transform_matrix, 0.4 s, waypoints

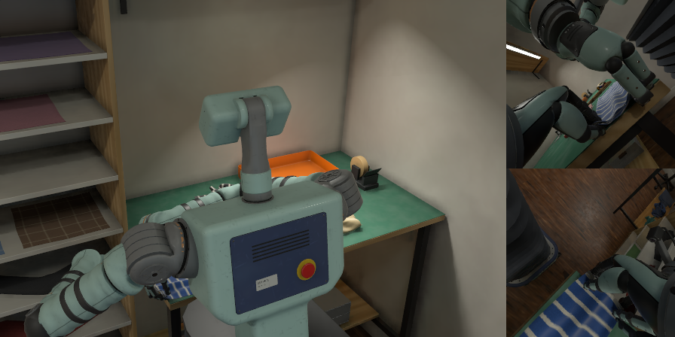R 340 112 20, 0 -57 -82, 0 82 -57, 2, tips 13 46 103, 17 59 105, 3 61 105. L 422 112 21, -1 -61 -79, 0 79 -61, 2, tips 13 -20 105, 17 -33 102, 3 -35 104. Base. Camera -855 539 1013, 78 -44 -44, -48 -87 2
right matrix: -1.000 0.002 -0.004 0.340 0.004 0.822 -0.570 0.112 0.002 -0.570 -0.822 0.020; gripper: 0.002; thumb: 0.013 0.046 0.103; index: 0.017 0.059 0.105; middle: 0.003 0.061 0.105
left matrix: -1.000 0.002 -0.006 0.422 0.006 0.792 -0.610 0.112 0.003 -0.610 -0.792 0.021; gripper: 0.002; thumb: 0.013 -0.020 0.105; index: 0.017 -0.033 0.102; middle: 0.003 -0.035 0.104
base: 0.000 0.000 0.000

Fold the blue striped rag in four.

right matrix: -1.000 0.004 -0.002 0.340 0.004 0.822 -0.569 0.113 0.000 -0.569 -0.822 0.020; gripper: 0.000; thumb: 0.013 0.048 0.102; index: 0.017 0.054 0.104; middle: 0.003 0.058 0.104
left matrix: -1.000 0.003 -0.007 0.422 0.007 0.790 -0.614 0.112 0.004 -0.614 -0.790 0.021; gripper: 0.000; thumb: 0.014 -0.029 0.103; index: 0.017 -0.034 0.102; middle: 0.003 -0.036 0.104
